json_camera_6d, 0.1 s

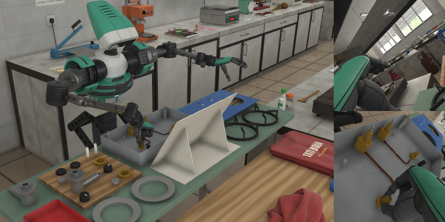R -118 145 1758, -1 92 39, 46 -34 82, 4, tips 14 32 124, 16 57 125, 7 45 63, -10 42 57, -22 42 51. L 393 -214 2126, 69 72 11, -68 58 45, 96, tips 15 12 123, 21 -106 124, 4 -106 125, -13 -107 122, -28 -104 102. Base. Camera 872, 0 -92 -40
{"right": {"position": [-0.118, 0.145, 1.758], "rotation": [-0.888, -0.187, 0.419, 0.459, -0.342, 0.820], "gripper": 0.004, "thumb": [0.014, 0.032, 0.124], "index": [0.016, 0.057, 0.125], "middle": [0.007, 0.045, 0.063], "ring": [-0.010, 0.042, 0.057], "little": [-0.022, 0.042, 0.051]}, "left": {"position": [0.393, -0.214, 2.126], "rotation": [-0.263, 0.381, -0.887, -0.679, 0.580, 0.450], "gripper": 0.096, "thumb": [0.015, 0.012, 0.123], "index": [0.021, -0.106, 0.124], "middle": [0.004, -0.106, 0.125], "ring": [-0.013, -0.107, 0.122], "little": [-0.028, -0.104, 0.102]}, "base": [0.000, 0.000, 0.000]}

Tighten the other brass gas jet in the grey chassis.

{"right": {"position": [-0.119, 0.146, 1.757], "rotation": [-0.590, -0.319, 0.742, 0.807, -0.225, 0.545], "gripper": 0.000, "thumb": [0.017, 0.045, 0.120], "index": [0.018, 0.043, 0.120], "middle": [0.007, 0.045, 0.063], "ring": [-0.010, 0.043, 0.056], "little": [-0.022, 0.042, 0.051]}, "left": {"position": [0.393, -0.214, 2.126], "rotation": [-0.262, 0.381, -0.887, -0.678, 0.580, 0.450], "gripper": 0.096, "thumb": [0.015, 0.012, 0.123], "index": [0.021, -0.106, 0.124], "middle": [0.004, -0.106, 0.125], "ring": [-0.013, -0.107, 0.122], "little": [-0.028, -0.104, 0.102]}, "base": [0.000, 0.000, 0.000]}
